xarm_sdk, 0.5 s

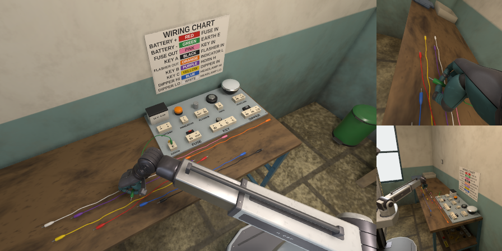R 512 564 92, -16 1 -99, 47 88 -7, 0, tips 18 37 104, 19 58 104, 7 33 70, -8 29 64, -17 31 56. Base. Camera 158 450 841, 61 -23 -76, -39 -92 -3
arm.set_servo_cartesian([512.5, 563.7, 92.1, -176.1, -8.0, 151.1])
arm.set_gripper_position(0)
arm.move_thumb(17.7, 37.0, 103.7)
arm.move_index(18.9, 58.2, 103.7)
arm.move_middle(6.9, 32.6, 69.8)
arm.move_ring(-8.0, 29.0, 63.7)
arm.move_little(-17.1, 30.8, 56.4)
base.move(0.0, 0.0, 0.0)

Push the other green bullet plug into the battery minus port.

arm.set_servo_cartesian([561.8, 464.2, 162.1, -177.2, 9.0, 159.6])
arm.move_thumb(18.7, 46.9, 98.2)
arm.move_index(20.9, 48.5, 98.4)
arm.move_middle(6.8, 32.8, 70.0)
arm.move_ring(-8.5, 29.2, 62.2)
arm.move_little(-16.2, 30.9, 56.9)
base.move(0.0, -0.2, 0.0)
